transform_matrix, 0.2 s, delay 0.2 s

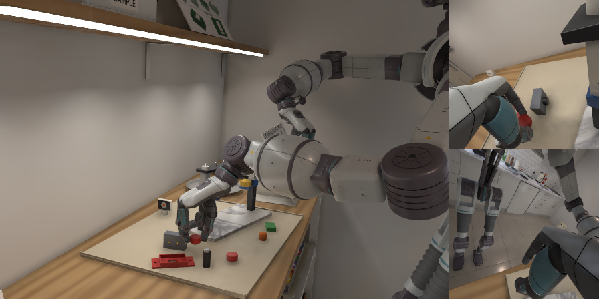R 476 -17 1032, 0 0 -100, -69 72 0, 17, tips 22 32 153, 23 84 154, 9 54 92. L 678 462 880, 0 1 -100, -79 -61 0, 12, tips 22 -34 153, 23 -79 155, 9 -54 83. Base. Camera 303 1468 1327, 28 -94 -19, -95 -30 5
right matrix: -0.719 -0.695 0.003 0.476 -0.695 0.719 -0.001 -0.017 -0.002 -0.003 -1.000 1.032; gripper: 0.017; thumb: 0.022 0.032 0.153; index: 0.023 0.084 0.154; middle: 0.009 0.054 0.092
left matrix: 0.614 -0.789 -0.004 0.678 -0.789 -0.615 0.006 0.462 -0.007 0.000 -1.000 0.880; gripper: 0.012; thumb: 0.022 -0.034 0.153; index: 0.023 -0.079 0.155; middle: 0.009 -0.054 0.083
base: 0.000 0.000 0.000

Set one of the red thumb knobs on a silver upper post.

right matrix: -0.719 -0.695 0.004 0.476 -0.695 0.719 -0.001 -0.017 -0.002 -0.003 -1.000 1.032; index: 0.023 0.085 0.154
left matrix: 0.615 -0.789 -0.005 0.678 -0.789 -0.615 0.006 0.462 -0.008 0.000 -1.000 0.892; gripper: 0.000; thumb: 0.022 -0.039 0.152; index: 0.024 -0.073 0.153; middle: 0.009 -0.055 0.079
